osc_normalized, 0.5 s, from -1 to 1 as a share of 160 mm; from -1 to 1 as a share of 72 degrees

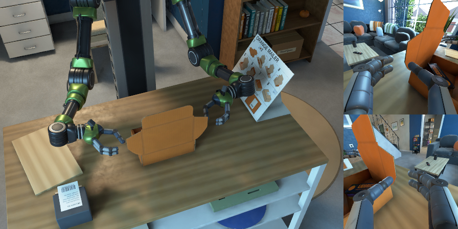R 731 -263 153, 69 71 -16, 72 -70 0, 32, tips 0 -25 145, 12 24 146, -12 24 147. L 727 142 153, 70 -69 -16, -70 -71 0, 31, tips 0 24 145, 12 -24 146, -12 -24 147. Base. Camera 1705 -360 1241, -68 22 -70, 33 94 -2

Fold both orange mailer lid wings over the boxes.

[0.048, 0.212, 0.000, 0.000, 0.000, 0.000, 0.67, 0.000, 0.036, 0.002, 0.000, -0.028, -0.001, 0.000, -0.035, 0.000, 0.053, -0.211, 0.001, 0.000, 0.000, 0.000, 0.68, 0.000, -0.025, 0.000, 0.000, 0.023, 0.001, 0.000, 0.031, 0.000, 0.000, 0.000, 0.000]
